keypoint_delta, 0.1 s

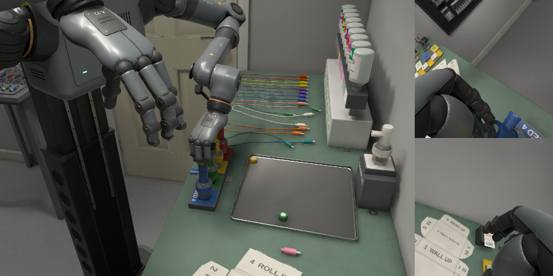R -98 222 423, 0 100 0, 79 0 -61, 96, tips 17 -13 122, 29 106 123, 6 107 125, -18 107 121. L -34 577 807, 0 100 0, 53 0 85, 0, tips 17 -40 124, 24 -55 125, 6 -51 125, -13 -40 66. Base. Camera 729, -2 53 85, 100 4 0

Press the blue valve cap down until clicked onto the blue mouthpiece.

L500504500t500497499i500501500m500502499r500500500 B500500500
